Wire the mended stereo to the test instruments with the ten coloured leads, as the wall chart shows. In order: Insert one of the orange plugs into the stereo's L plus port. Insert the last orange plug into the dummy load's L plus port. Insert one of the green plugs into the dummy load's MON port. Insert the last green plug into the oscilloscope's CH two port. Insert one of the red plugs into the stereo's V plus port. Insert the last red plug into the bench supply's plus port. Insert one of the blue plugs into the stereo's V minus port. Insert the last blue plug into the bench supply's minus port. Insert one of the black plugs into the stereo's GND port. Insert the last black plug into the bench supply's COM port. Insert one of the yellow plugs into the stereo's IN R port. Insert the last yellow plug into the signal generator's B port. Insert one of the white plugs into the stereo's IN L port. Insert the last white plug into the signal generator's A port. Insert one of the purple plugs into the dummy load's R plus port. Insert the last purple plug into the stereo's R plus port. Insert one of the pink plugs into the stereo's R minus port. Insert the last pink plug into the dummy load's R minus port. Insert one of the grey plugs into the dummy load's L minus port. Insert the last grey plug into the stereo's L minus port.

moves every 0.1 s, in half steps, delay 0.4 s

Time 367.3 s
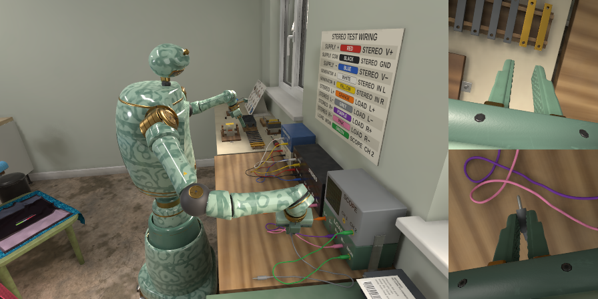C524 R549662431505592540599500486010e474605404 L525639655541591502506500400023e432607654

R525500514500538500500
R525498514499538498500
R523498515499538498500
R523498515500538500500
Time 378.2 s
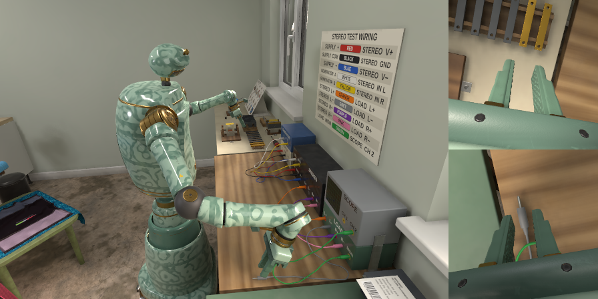C524 R519670397459591498494500600023e470606403 L525639655541591502506500400023e432607654

hold
R500498500500500500477
hold
hold
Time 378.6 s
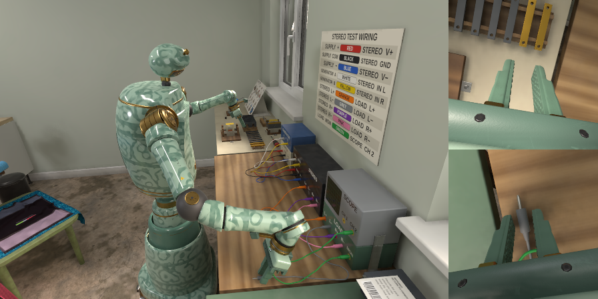C524 R519675396459591497493500600023e471609405 L525639655541591502506500400023e432607654

hold
hold
hold
R500478500500508500500
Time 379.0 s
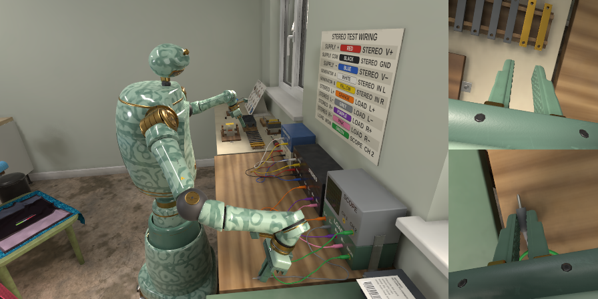C524 R519675396459591497493500600010e471609405 L525639655541591502506500400023e432607654

R504456502500518500500
R509438509500528500500
R511436519501534502500
R515454531501538502500
R519480543500538500500
R522494551500538500500
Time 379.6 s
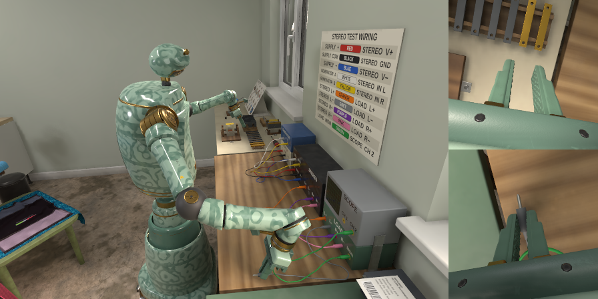C524 R520669397460591501502500600010e471605402 L525639655541591502506500400023e432607654

R521498554500538500500
R521500554500538500500
R521500554500538500500
R523500553502540499500
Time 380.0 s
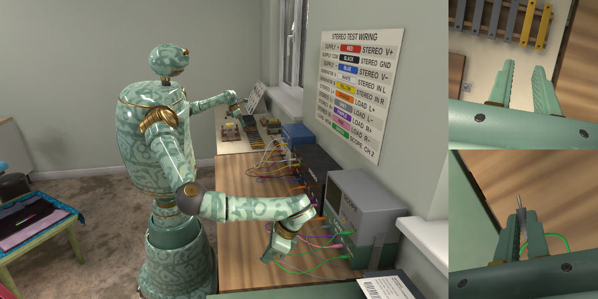C524 R523662403461591510526500597010e472602401 L525639655541591502506500400023e432607654

R523500553502540499500
R521500554500538500500
R521498554500538500500
R523498553500538500500
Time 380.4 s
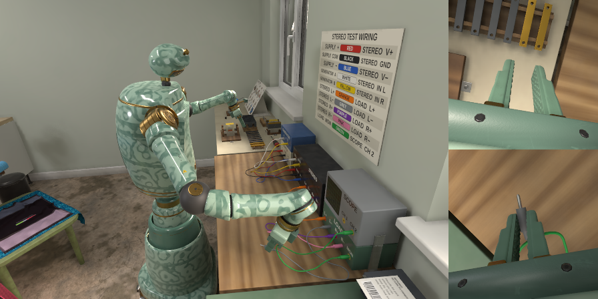C524 R528661414465591521552501585010e475602403 L525639655541591502506500400023e432607654

R524500551502538499500
R524500551502538499500
R522500551500538500500
R522500551500538500500
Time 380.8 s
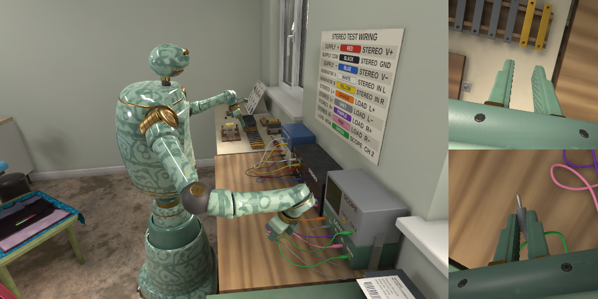C524 R533661426473591530575501566010e475604404 L525639655541591502506500400023e432607654

R522500551500538500500e500518510
R523500550500538500500
R524500551500538500500
R523498550499538498500
